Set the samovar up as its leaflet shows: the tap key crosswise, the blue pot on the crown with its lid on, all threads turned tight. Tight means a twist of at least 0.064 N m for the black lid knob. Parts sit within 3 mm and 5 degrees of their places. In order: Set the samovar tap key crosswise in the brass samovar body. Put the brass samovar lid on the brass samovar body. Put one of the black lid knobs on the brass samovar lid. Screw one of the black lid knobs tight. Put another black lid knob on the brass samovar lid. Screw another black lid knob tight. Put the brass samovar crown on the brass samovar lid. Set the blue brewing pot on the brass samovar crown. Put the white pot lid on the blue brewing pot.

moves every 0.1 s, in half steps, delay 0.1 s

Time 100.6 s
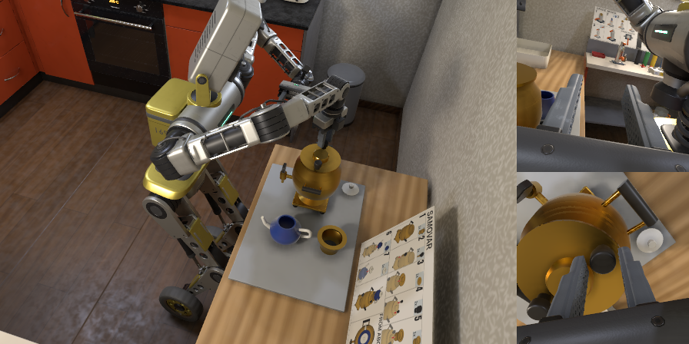C547 R562742510500600500556500583031e513680457 L530732544463488408407500537040e499708635

R502500501500388500500e507514493
R500500500500388500500
R500500500500390500500
R500500500500390500500
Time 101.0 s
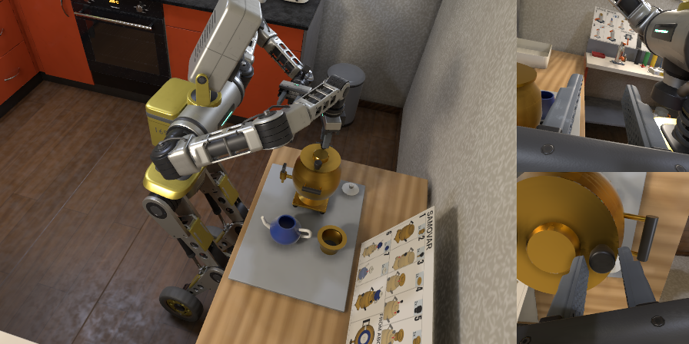C547 R562742510500600500476500597031e515684455 L530732544463488408407500537040e499708635

R500500500500390500500
R500500500500390500500
R500502500502390501500
R500502500502390501500
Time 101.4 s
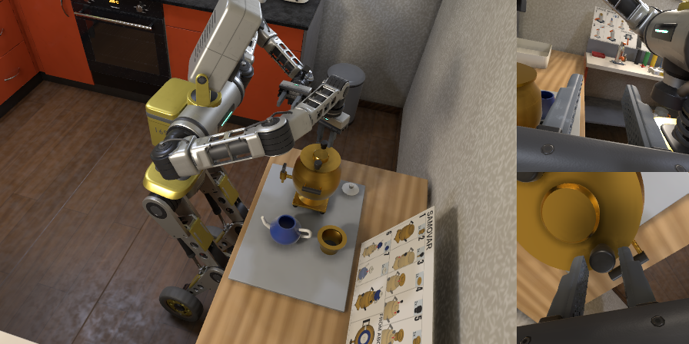C547 R562742510500600500412500547031e516688454 L530732544463488408407500537040e499708635

R500500500500390500500
R500500500500388500500
R500500500500388500500
R500500500500394500500e501506498
